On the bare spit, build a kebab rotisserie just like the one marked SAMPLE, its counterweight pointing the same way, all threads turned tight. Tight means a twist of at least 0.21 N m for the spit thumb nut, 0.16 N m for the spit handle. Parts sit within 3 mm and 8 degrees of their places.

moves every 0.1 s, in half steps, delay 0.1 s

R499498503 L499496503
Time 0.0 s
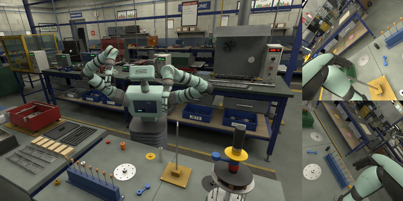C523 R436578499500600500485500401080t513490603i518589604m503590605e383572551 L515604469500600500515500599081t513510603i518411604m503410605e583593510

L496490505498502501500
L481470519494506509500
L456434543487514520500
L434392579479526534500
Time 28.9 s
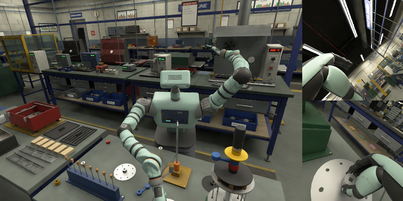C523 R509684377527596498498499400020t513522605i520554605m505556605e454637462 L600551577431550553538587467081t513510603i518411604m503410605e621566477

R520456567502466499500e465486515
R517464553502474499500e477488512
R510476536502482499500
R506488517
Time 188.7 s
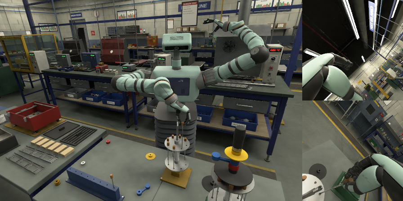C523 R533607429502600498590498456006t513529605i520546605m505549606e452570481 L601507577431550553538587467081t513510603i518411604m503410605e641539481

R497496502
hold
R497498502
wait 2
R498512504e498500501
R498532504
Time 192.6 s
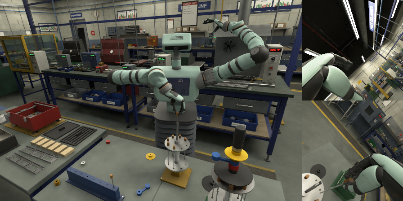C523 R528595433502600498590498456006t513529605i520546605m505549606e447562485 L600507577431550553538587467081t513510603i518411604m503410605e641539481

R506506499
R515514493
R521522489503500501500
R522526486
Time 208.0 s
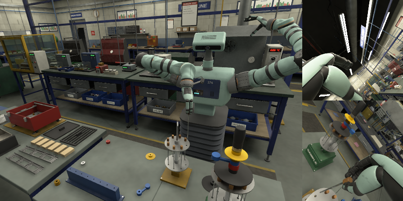C523 R541595434500600500481500402007t513528605i520548605m505546605e486544504 L656507545448550569528587458081t513510603i518411604m503410605e670540442

R499510506
R495526508
R494532509
R494532506
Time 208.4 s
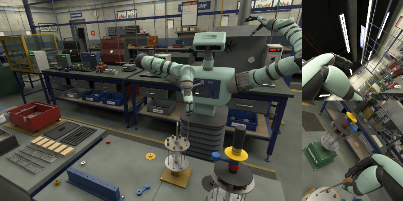C523 R541599435500600500481500402007t513528605i520548605m505546605e486545503 L656507545447550569528587458081t513510603i518411604m503410605e670540442

R498530504
R500526504
R500518504
R499512503
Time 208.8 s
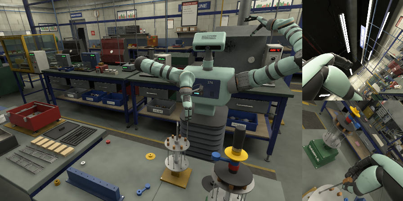C523 R540606436500600500481500402007t513528605i520548605m505546605e485549502 L656507545448550569528587458081t513510603i518411604m503410605e670540442

R499506503
hold
hold
hold
R499514503
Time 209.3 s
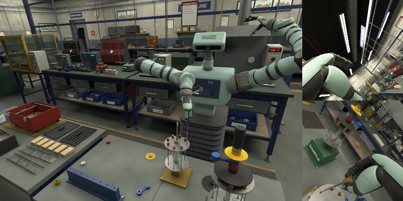C523 R540607436500600500481500402007t513528605i520548605m505546605e485550502 L656507545448550569528587458081t513510603i518411604m503410605e670540442

R499532503
R498550504
R498562504
R499566503
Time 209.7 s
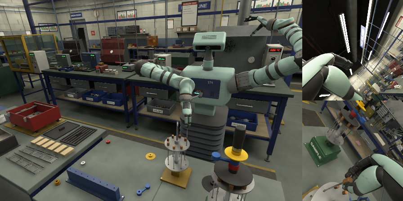C523 R540616436500600500481500402007t513528605i520548605m505546605e484554500 L656507545448550569528587458081t513510603i518411604m503410605e670540442

R499568503
R498568504
R499562503
R499552503
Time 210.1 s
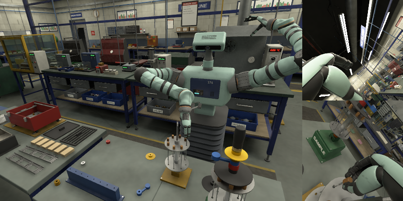C523 R540632435500600500481500402007t513528605i520548605m505546605e483563496 L656507545448550569528587458081t513510603i518411604m503410605e670540442

R499538503
R499524503
R498514504
hold
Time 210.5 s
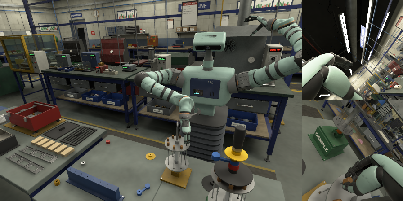C523 R540640435500600500481500402007t513528605i520548605m505546605e484570494 L656507545448550569528587458081t513510603i518411604m503410605e670540442

R499498503
hold
R499496503501500502500
hold
hold
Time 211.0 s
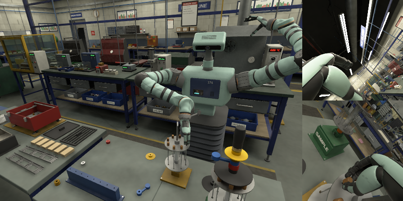C523 R540641436500600500481500402007t513528605i520548605m505546605e484571494 L656507545448550569528587458081t513510603i518411604m503410605e670540442

R499504503
R499508503t500503499m500499499
Rt500501500i500499500m500499500
Rt500499500i500501500m500501500
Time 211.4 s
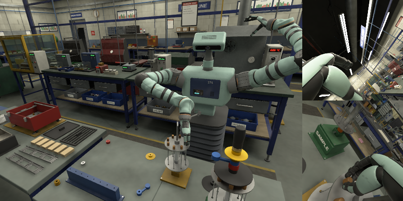C523 R540642436500600501481500402007t513528605i520548605m505546605e484571494 L656507545448550569528587458081t513510603i518411604m503410605e670540442

Rt500498500i500502500m500501500
Rt500498500i500502500m500502500
R499496503t500497500i500503500m500503500
Rt500495500i500506500m500508500
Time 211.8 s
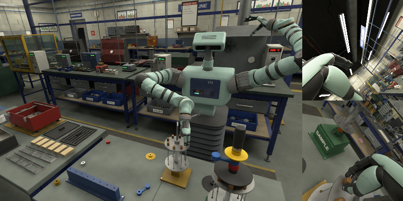C523 R540642436500600501481500402010t512526605i520550605m506548606e484572494 L656507545448550569528587458081t513510603i518411604m503410605e670540442

Ri500507500m500509500
Rm500506500
hold
hold
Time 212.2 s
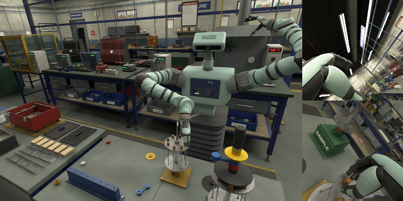C523 R540642436500600501481500402022t512521605i520556605m506556605e484571494 L656507545448550569528587458081t513510603i518411604m503410605e670540442

R499472503
R506448501
R522442494499502498500
R538454486498506497500t500499500i500502500m500502500e535468481
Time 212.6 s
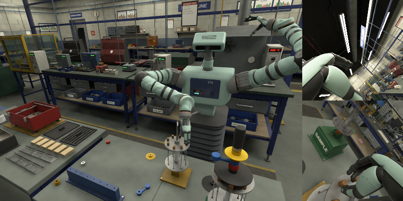C523 R540638435500600500481500402023t512521605i520557605m506557606e484568494 L656507545448550569528587458081t513510603i518411604m503410605e670540442

R545506486497512495500t500493500i500507500m500508500
R545562489495520491500i500507500
R542586493493524488500
R541592494493524488500
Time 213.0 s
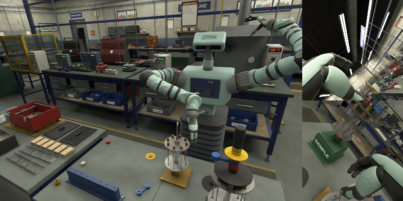C523 R550638432504600498472499404034t512516605i520563606m506563606e492568488 L656507545447550569528587458081t513510603i518411604m503410605e670540442

R542592495493524488500
R542592495493524488500
R543592494493524488500t501499500
R545592496493524488500e554584488
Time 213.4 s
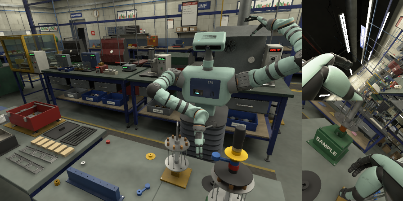C523 R560659430512599493454499411038t512514605i520565605m506565606e502586481 L656507545448550569528587458081t513510603i518411604m503410605e670539442

R545592496490522487500e552596501
R542590495491522489500e545620519
R533574496494520490500e538616531
R523554500495514491500e529592531
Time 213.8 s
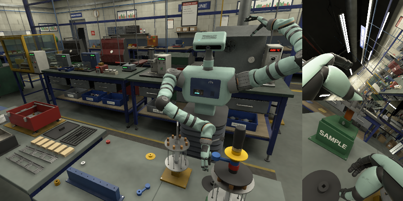C523 R570679428518597485439499420038t513514605i520565605m506565606e513607481 L656507545447550569528587458081t513510603i518411604m503410605e670539442

R511530503495508496500e518552522
hold
hold
hold
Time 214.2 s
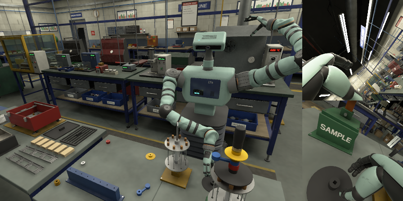C523 R573687427520596482434500425038t513514605i520565605m506565606e518619485 L656507545448550569528587458081t513510603i518411604m503410605e670539442

hold
hold
R498498501
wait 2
R507516493
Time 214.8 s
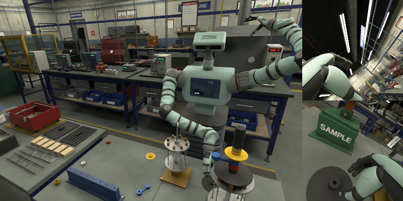C523 R573687427520596481434500425038t513514605i520565605m506565606e517620485 L656507545448550569528587458081t513510603i518411604m503410605e670539442

R513534483
R513538483
R510534486499500498500t500503500i500497500m500497500
R507530493t500506500i500495500m500494500
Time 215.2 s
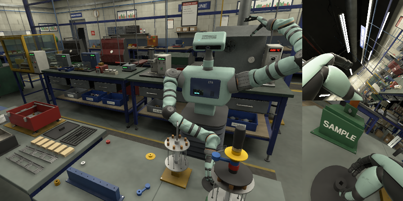C523 R575693424520596482434500425038t513514605i520565605m506565606e523622486 L656507545448550569528587458081t513510603i518411604m503410605e670539442

R502526499i500494500e517526516
R499514503t500505500i500494500m500494500e508522514
Rt500505500i500494500m500494500
Rt500505500i500494500m500494500
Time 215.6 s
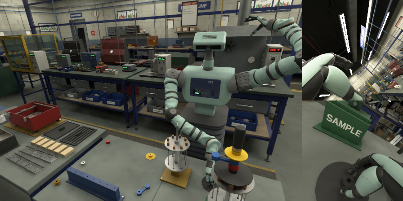C523 R576699423521596482434500425027t513519605i520558606m506559606e527627488 L656507545448550569528587458081t513510603i518411604m503410605e670539442

Rt499500500i500494500m500500499
Rt500505498i499498499m500497498
Rt501514496i499495498m499493497
Rt502522493i498492497m499490497
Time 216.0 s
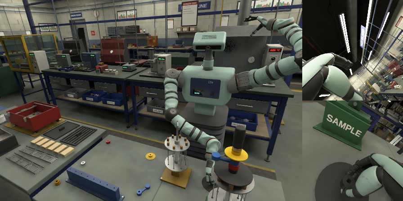C523 R576699423521596481434500425023t513520605i521554606m506556605e527627488 L656507545448550569528587458081t513510603i518411604m503410605e670539442

Rt502522493i498491497
Rm500490496
Rt502520494i499490497
hold
hold
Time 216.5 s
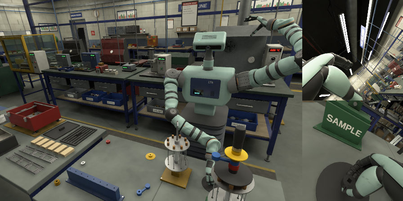C523 R576699423521596481434500425020t513522604i520554605m505556605e527627488 L656507545448550569528587458081t513510603i518411604m503410605e670539442

R499472503
R499446503500498500500
R498422501500496500500
R498402501500496500500e465460482
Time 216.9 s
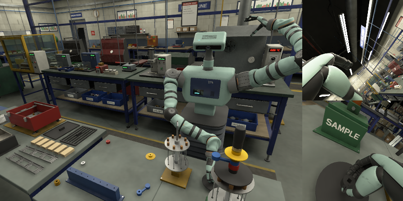C523 R576694423521596482434500425020t513522604i520554605m506555605e524625487 L656507545448550569528587458081t513510603i518411604m503410605e670539442

R498396501500494500500e467452481
R498394501500492500500e468452482
R499394503500492500500e473452484
R501394502500492500500e476452484
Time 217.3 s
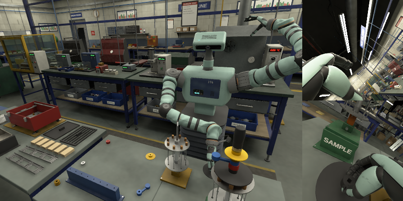C523 R576672423522596482438500422020t513522604i520554605m506555605e516616484 L656507545448550569528587458081t513510603i518411604m503410605e670539442

R500394500501490502500e482450486
R498394501503490501500e483448487
R498394501500492500500e485444488
R498396504500492500500e484440489
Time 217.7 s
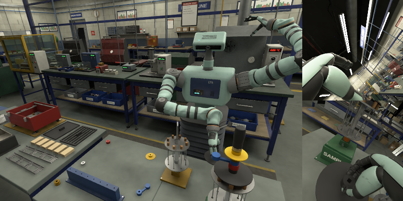C523 R576650423523596484444500417020t513522604i520554605m506555605e511605481 L656507545448550569528587458081t513510603i518411604m503410605e670539442

R490400506500492500500
R479406508500492500500
R466412514500492500500
R453420520502492499500
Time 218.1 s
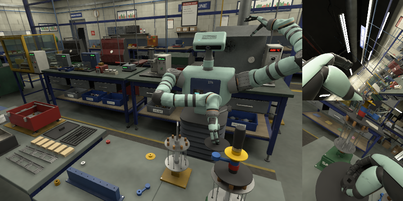C523 R574629423524596485449500414020t513522604i520554605m506555605e507593479 L656507545448550569528587458081t513510603i518411604m503410605e670539442

R442428524502492499500
R431434529500490500500
R423440531500490500500
R418442532500492500500
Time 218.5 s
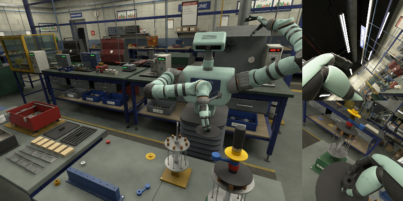C523 R564615427525596487454500411020t513522604i520554605m506555605e494584485 L656507545448550569528587458081t513510603i518411604m503410605e670539442

R417444533500492500500e435486554
R417444533503492501500e438486560
R417444533503492501500e444486561
R420448533500492500500
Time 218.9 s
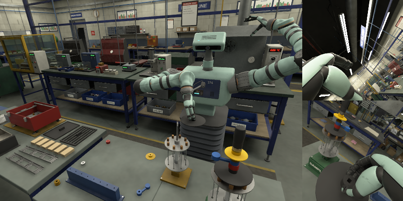C523 R544602435526596489461500408020t513522604i520554605m506555605e479581497 L656507545448550569528587458081t513510603i518411604m503410605e670540442

R431474529500492500500
R449502520500492500500
R471530511500494500500
R490542504503496501500
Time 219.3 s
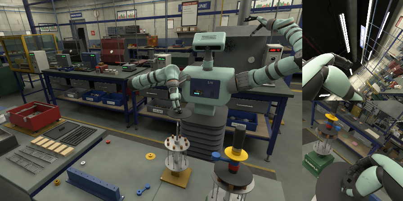C523 R530596441527596490467500406020t513522604i520554605m506555605e470581509 L656507545448550569528587458081t513510603i518411604m503410605e670540442

R499528503
hold
hold
hold
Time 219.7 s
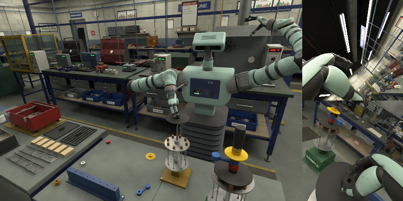C523 R528603441527596492468501405020t513522604i520554605m506555605e469586511 L656507545448550569528587458081t513510603i518411604m503410605e670540442

R501508502
R501518502
R499522503
R499524503e502528503
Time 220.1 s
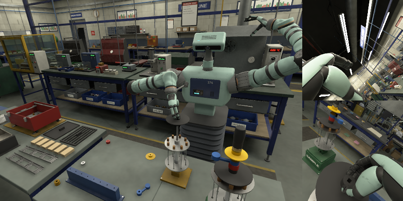C523 R529605441527596492468501405020t513522604i520554605m506555605e469587511 L656507545448550569528587458081t513510603i518411604m503410605e670540442

R502526503
R502524503
R500524504
R500522504
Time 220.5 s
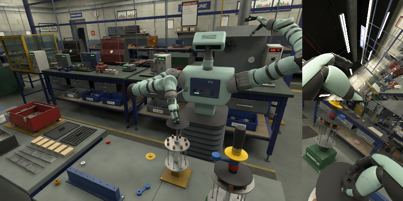C523 R529611441527596492468501405020t513522604i520554605m506555605e469593512 L656507545448550569528587458081t513510603i518411604m503410605e670539442

R499520503
R501514502
hold
R500498504
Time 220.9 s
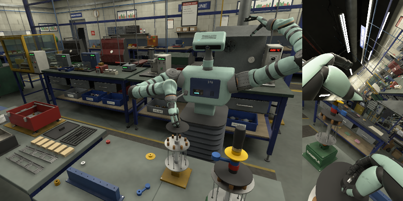C523 R529616441527596492468501405020t513522604i520554605m506555605e469596513 L656507545448550569528587458081t513510603i518411604m503410605e670539442

hold
hold
R500532504
R500568504
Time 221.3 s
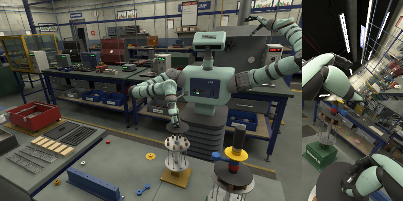C523 R529616441527596492468501405020t513522604i520554605m506556605e469596513 L656507545448550569528587458081t513510603i518411604m503410605e670539442

R501576502
R499568503
R500550504
R502532503498502501500
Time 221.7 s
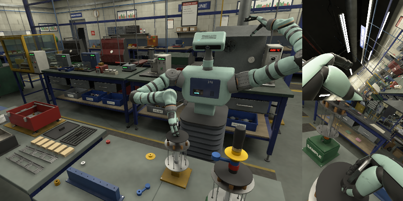C523 R529632441527596492468501405020t513522604i520554605m506556605e471607516 L656507545448550569528587458081t513510603i518411604m503410605e670539442

R502514503
hold
R499498503
hold
Rt501516496i498492498m500493498
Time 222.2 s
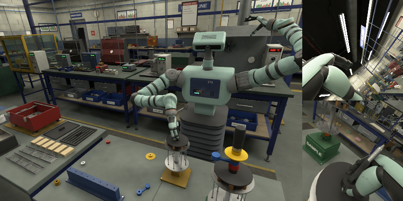C523 R529636441526596491468500405020t513522604i520554605m506556605e471610517 L656507545448550569528587458081t513510603i518411604m503410605e670539442

Rt500505499i499497499m500498499
R501496502t500499500i500501500m500501500
Rt500499500m500501500
Rt500499500i500502500m500502500
Rt500498500i500502500m500502500
Rt500495500i500507500m500505500
R499496503t500493500i500508500m500507500
Rt500495500
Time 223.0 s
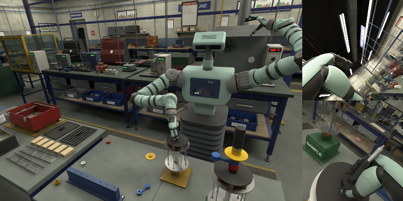C523 R529636441526596491468500405028t513518605i520558606m506560605e471610517 L656507545448550569528587458081t513510603i518411604m503410605e670539442

hold
hold
R494478506
R482460509
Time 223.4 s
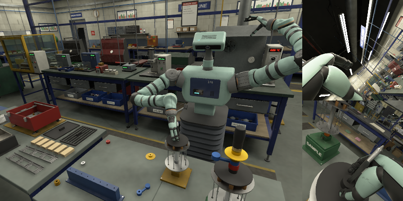C523 R529636441526596491468500405039t513513605i520565606m506565605e471610517 L656507545448550569528587458081t513510603i518411604m503410605e670539442

R455458518
R430468532500504500500t500498500i500502500m500502500e468476558
R419496548503514501500e468486574
R419524559506524501500e473492582
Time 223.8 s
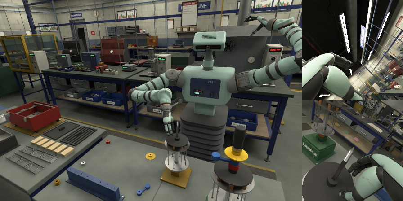C523 R520629445526596491466500406040t513513605i520565605m506566605e466604524 L656507545448550569528587458081t513510603i518411604m503410605e670539442

R421536563507528503500
R423540562505530504500
R423542562505530504500
R423540562508530505500
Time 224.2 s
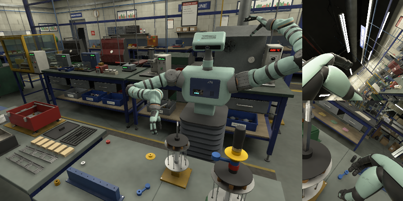C523 R502636457523597489448502415042t513512605i520566605m506567605e461602543 L656507545448550569528587458081t513510603i518411604m503410605e670539442

R425540561508528505500
R422540560507530503500
R423540562507530503500
R423540562506528506500
